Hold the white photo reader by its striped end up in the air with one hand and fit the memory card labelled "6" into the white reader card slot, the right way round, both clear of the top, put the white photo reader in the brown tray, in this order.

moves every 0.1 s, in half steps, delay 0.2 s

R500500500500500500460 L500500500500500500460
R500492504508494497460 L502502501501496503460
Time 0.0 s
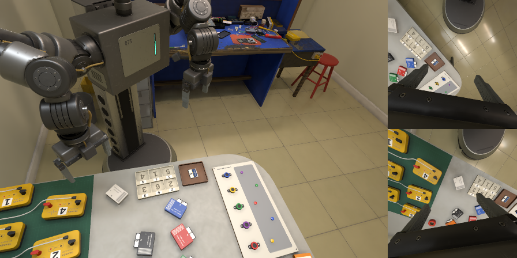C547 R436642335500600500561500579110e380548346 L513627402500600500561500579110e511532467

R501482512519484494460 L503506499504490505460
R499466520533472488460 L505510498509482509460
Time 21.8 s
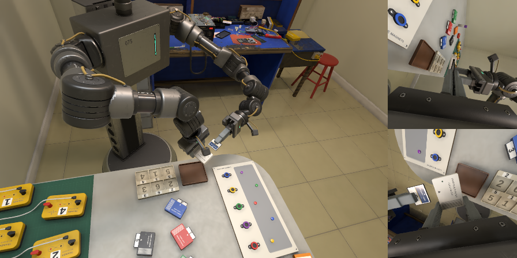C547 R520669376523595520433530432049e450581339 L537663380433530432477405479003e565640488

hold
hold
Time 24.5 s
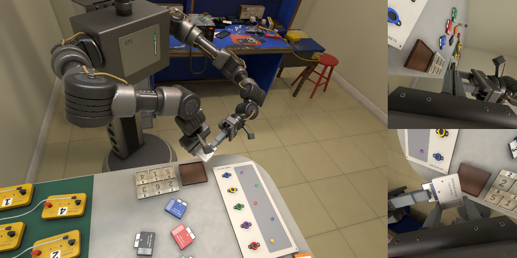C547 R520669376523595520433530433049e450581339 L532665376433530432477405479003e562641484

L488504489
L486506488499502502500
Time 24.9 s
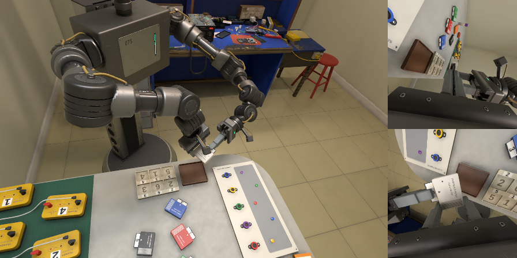C547 R520669375522596520431529433049e450581339 L531665374432530433478405480003e561641482

L484504487499502502500
hold
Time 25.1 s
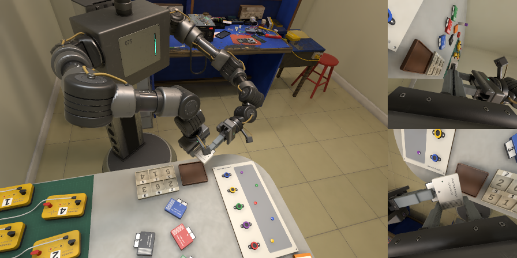C547 R519669375522596519431529434049e450580339 L530666373432529433478404480003e561641481

L490502493
L496498500501498498500
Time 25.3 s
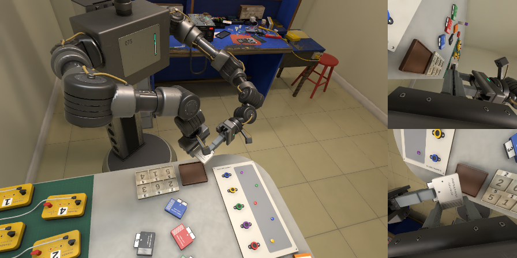C547 R519669375521596519431529434049e450580339 L530666373431529433479404480003e561641481

L502496505
L506494510499496497500
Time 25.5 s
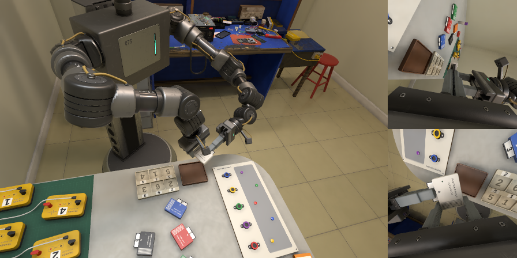C547 R519669375521596519431529434049e450580339 L530666373431529433479404480003e561641481

L508496511499496497500
L505496507
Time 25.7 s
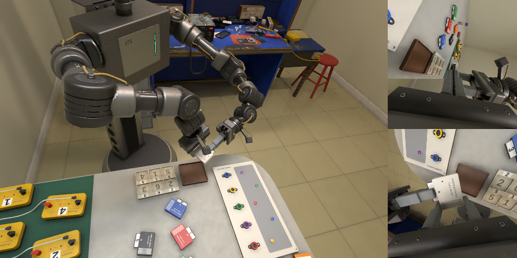C547 R520669376522595520432530433049e451580339 L530665374432530433478405480003e561641483

hold
hold
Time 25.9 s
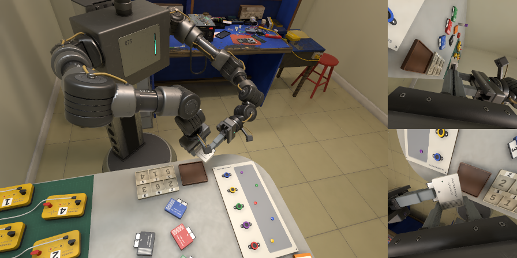C547 R520669377523595521433531432049e451581339 L531665375434530432477405480003e562642484

L502498501500500500512
hold
hold
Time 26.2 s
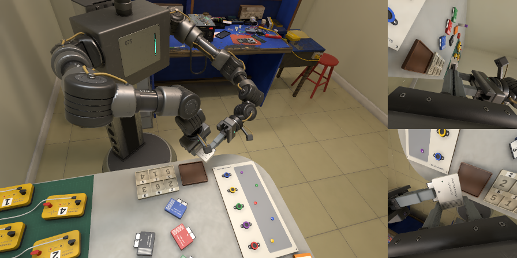C547 R520669377523595521433531432049e450581339 L531665375434531432477405480003e562642484

hold
L503498504
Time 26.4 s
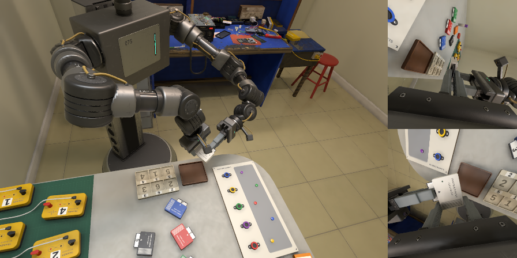C547 R520669376523595520433531432049e450581339 L531665375434531432477405480015e562642484

L511494513
R498502499 L523488525
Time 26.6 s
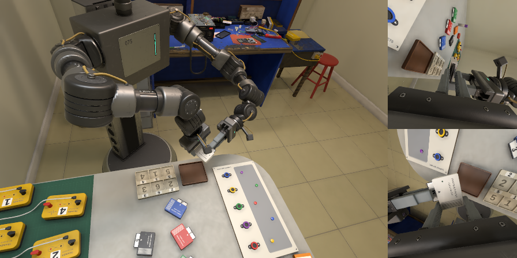C547 R520669376523595520433530433049e450581339 L531665375434531432477405480015e562642484

R492510494498506504500 L538478540
R486522488495516509500 L547470549
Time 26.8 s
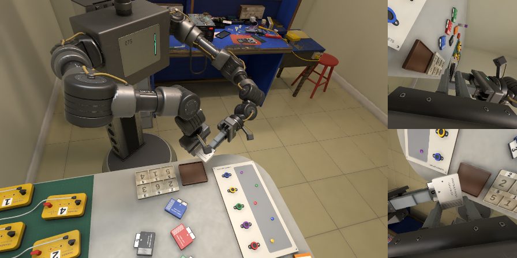C547 R520669376523595520433531433049e450581339 L533664376434531432477405480015e563641486

R486538488492530516500e527508514 L555460555
R490552493489542521500e547514527 L557456559
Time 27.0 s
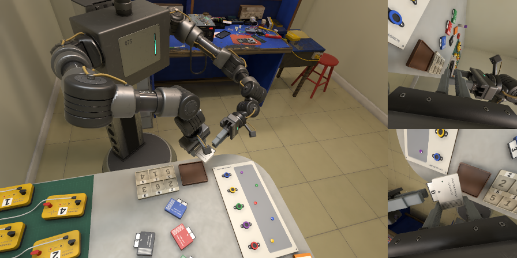C547 R519670375522596519431529434049e451581339 L537662380434531432477405479015e566639491

R493562496487550525500e560522536 L553458554
R492568498486554527500 L542468544
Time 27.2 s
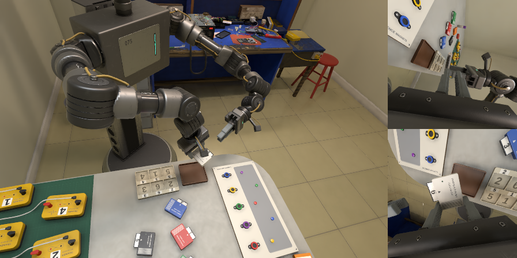C547 R518675374518597514422523442049e455583342 L542658386434531431477405479015e569636496

R492566498488546523500 L531476532
R492562498491536518500 L520482522
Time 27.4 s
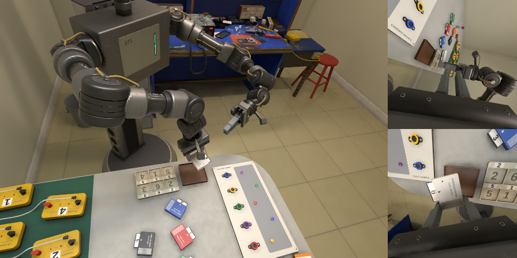C547 R517681374511599507411513456049e461586345 L548654392434531431477405479015e571634500

R495548497494522511500 L510490512
R496534498495510504500
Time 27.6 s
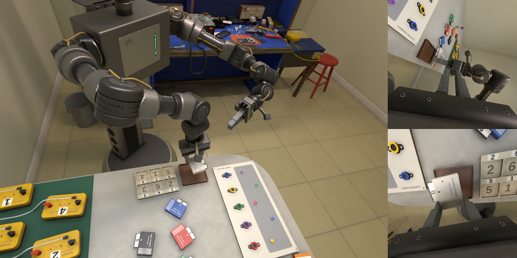C547 R517688374504600502405504470049e466590348 L551652395434531431477405479015e571632502

R498516499
hold
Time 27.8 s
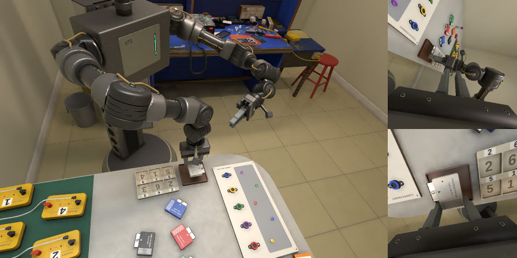C547 R516692374500600501403501477049e468593349 L551651395434530432477405480015e572632502

R500500500500500500500
hold
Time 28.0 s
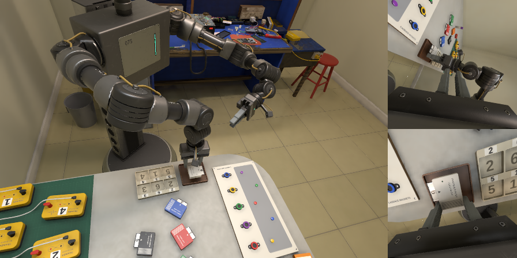C547 R516694373500600499403500477049e468593350 L551651395434530432477405480015e572632502

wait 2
R499510502
R499520502
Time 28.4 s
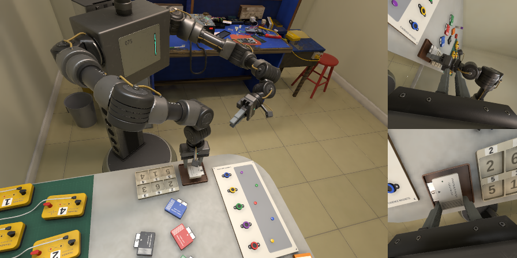C547 R516694373500600500403500477049e468594350 L551651395434530432477405480015e572632502

R499526502502500501500
R500522500
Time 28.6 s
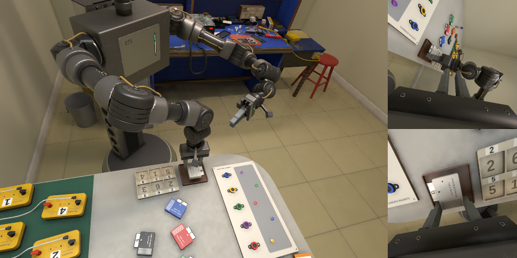C547 R516696374500600500403500477049e469595350 L551651395434530432477405480015e572632502

R499516502
R499512502500500500510
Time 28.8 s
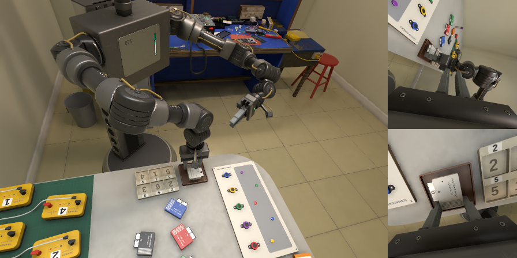C547 R516698374500600500403500477049e469597350 L551651395434530432477405480015e572632502

hold
hold
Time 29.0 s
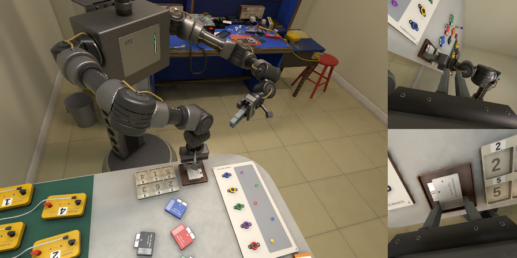C547 R516700374500600501403500477049e469598350 L551651395434531432477405480015e572632502

hold
hold
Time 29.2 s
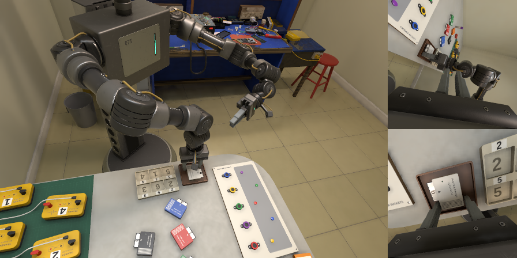C547 R516700374500600500403500477059e469598350 L551651395434530432477405480015e572632502

hold
R500482500
R500464500
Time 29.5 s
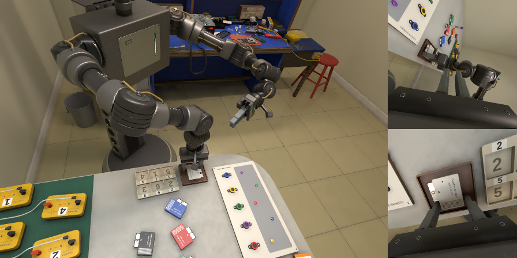C547 R516700374500600500403500477059e469598350 L551651395434530432477405480015e572632502

R500438500e493450501
R499420502
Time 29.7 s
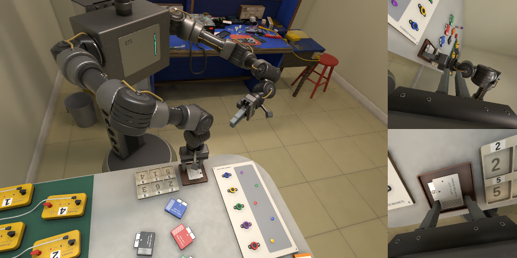C547 R516697374500600500403500477059e469596350 L551651395434530432477405480015e572632502

R500406500
R499410502
